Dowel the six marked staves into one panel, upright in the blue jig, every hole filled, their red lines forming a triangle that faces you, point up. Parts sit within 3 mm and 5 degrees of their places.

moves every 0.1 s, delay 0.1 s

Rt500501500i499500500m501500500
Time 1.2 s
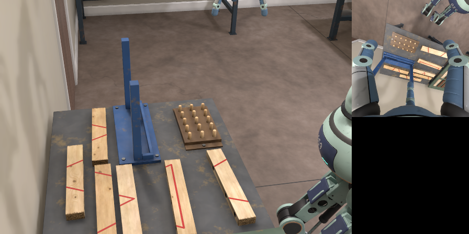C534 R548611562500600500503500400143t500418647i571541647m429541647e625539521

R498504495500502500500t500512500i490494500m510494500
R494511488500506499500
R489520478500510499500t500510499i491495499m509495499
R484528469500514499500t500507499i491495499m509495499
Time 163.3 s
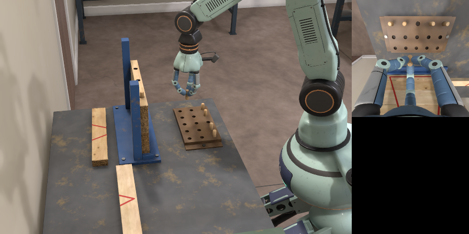C534 R510684567500600499468499405007t500488646i509505646m490506646e579575535

R452462508
R451461508
R452463508
R453465507
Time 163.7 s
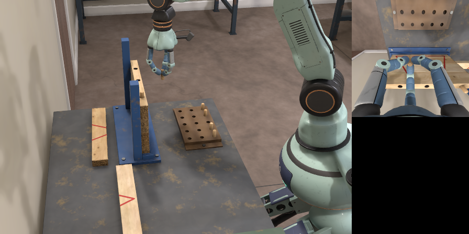C534 R489666570500600500468500405007t500488646i509505646m490506646e570579538

R456471506
R463481505
R472491504
R483502503
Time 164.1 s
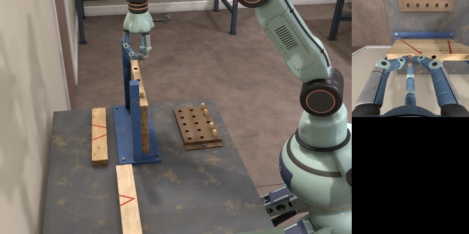C534 R472656572500600499468500405007t500488646i509505646m490506646e556589543

R492510501
R497508500
hold
hold
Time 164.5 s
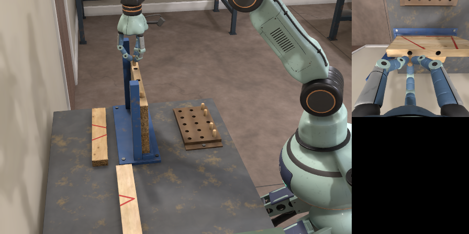C534 R469658572500600499468499405007t500488646i509505646m490506646e552592544

R501503501t500510495i488492492m513492492
R502507501t500508496i490493494m511494494
R502509501t500507497i491494495m509495495
R501509500t500506497i493495495m508495495
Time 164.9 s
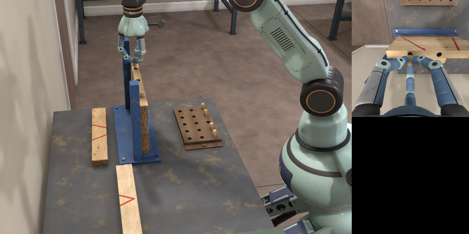C534 R470660572500600499468499405007t500488646i509505646m490506646e552592544

R500509500i493495496m507496496
R500509500501500500500t500506497i494495496
R500509500t500505498i494496497m506496497
R500508500
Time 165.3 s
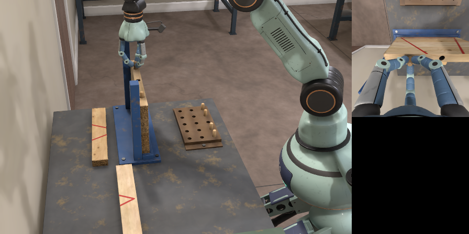C534 R470664573500600500468500405008t500488646i510505646m490506646e552592544

R500505500m506497497
Ri494496497
hold
Rm505497497
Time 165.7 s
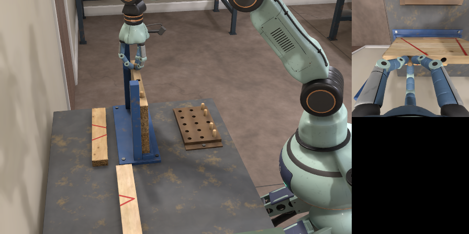C534 R470665573500600500468500405009t500487646i510505646m489506646e552592544

Rt500504498i496497498m504497498
Rt500501499i499499499m501499499
Rt500499500i501501500m499501500
Rt500497500i503502500m497502500
Rt500495500i504502500m496503500
Rt500490500i509505500m492504500
Rt500490500i507504500
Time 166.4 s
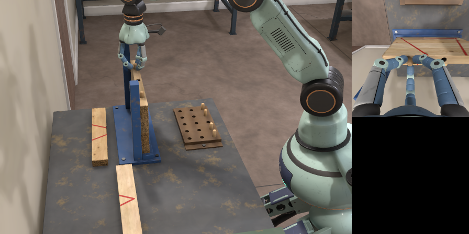C534 R470666573500600500468500405016t500484646i513507646m486508646e552592544

Rt500491501m496502501
Rm498501501
hold
R500499500t500503499i496498499m504498498
R500498500t500506498i493496498m507496497
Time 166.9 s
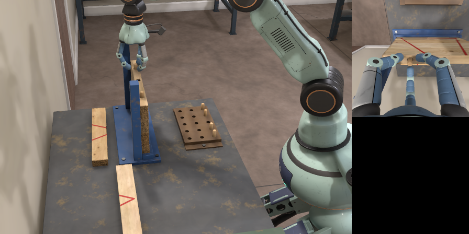C534 R470665573500600500468500405031t500474646i519511646m481511647e552592544

R500496500
R500489500t500504499i496498498
R502483499t500498502i506504502m494503502
R510483497
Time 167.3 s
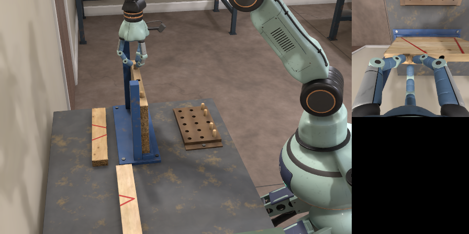C534 R470662573500600500468500405017t500480645i513507644m487507644e552592544

R519489494
R528500493499499501500i502501501
R536512494
R542524498
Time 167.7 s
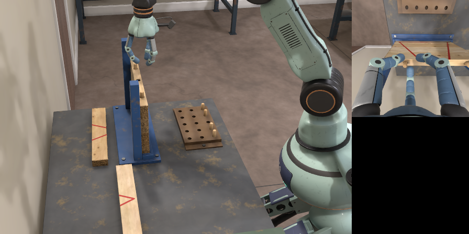C534 R479660570498600500469499405029t500477647i519511647m481511646e560586541

R545533501
R546537503500500499500
R547536504
R547536504
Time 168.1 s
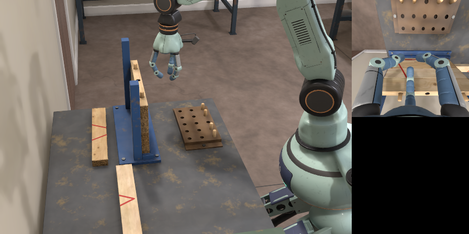C534 R499674571499600499469499405029t500477647i519511647m480511646e572578538

R546536503
R546536503500501499500
R545536504
R538534503
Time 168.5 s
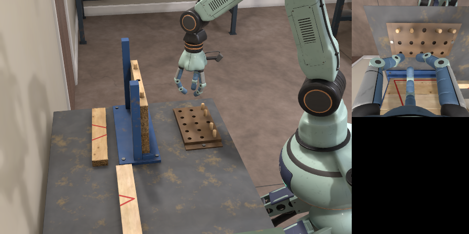C534 R519690573499600499468499405029t500477647i519511647m480511646e579575536

R528530502501500499500
R516524501
R506518500
R501510500
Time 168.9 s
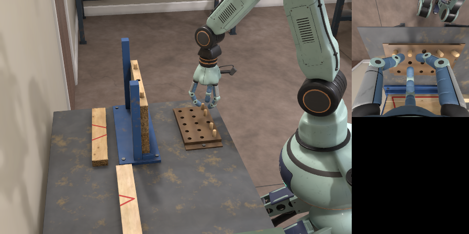C534 R530702573500600500468500405029t500477647i519511647m480511646e578575538

hold
hold
hold
R500507500t500511500i491495500m510495501
R501514500t500504499i496497498m504498499
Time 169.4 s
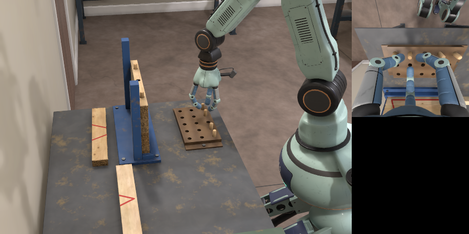C534 R530704573500600500468500405029t500477647i519511647m480511646e577576539

R501515500t500504500i496498500m503499500
R500511500t500503500i497498500m503498500
R500506500t500507498i494496498m507496497
Rt500504500i496498500m504498500
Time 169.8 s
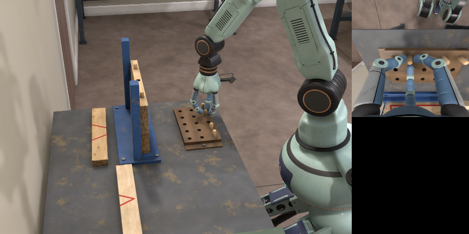C534 R530710574500600500468500405017t500484647i514508647m485508647e573578541

Rt500503499i496498498m504498498
R500498500t500507496i490495494m509495495
R500492500t500512493i485491490m515491490
R500484500i486492491m514492491
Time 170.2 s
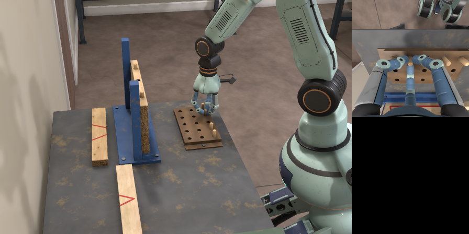C534 R530710573500600500468500405009t500488646i510506646m489506646e573578541

R498482499t500510495i487492492
R494483498
R489483496m513492492
R484480494
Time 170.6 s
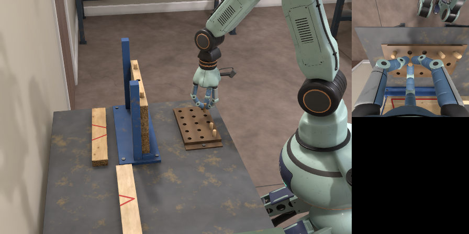C534 R529702573500600500468500405007t500489645i510506645m490506645e577576538

R473472491
R464465488
R460462486
R457460484499500501500
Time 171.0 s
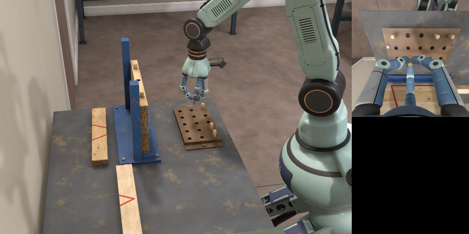C534 R518691569500600500468500405007t500489645i510505645m490506645e579575536

R457460484
R457461485
R456461485
R456461485
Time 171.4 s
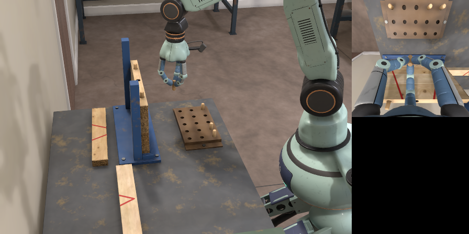C534 R499673562499600500468500405007t500489645i510505645m490506645e576576535

R457464485500500500500
R461471486
R467481489
R474491492
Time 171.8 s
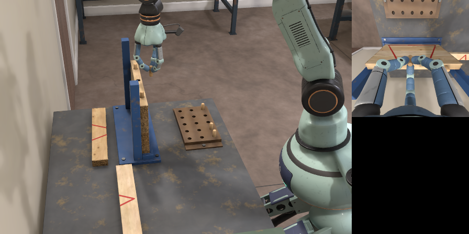C534 R482657555500600500468500405007t500489645i510505645m490506645e566581535

R485502496
R493509498
R498507499
R499503500
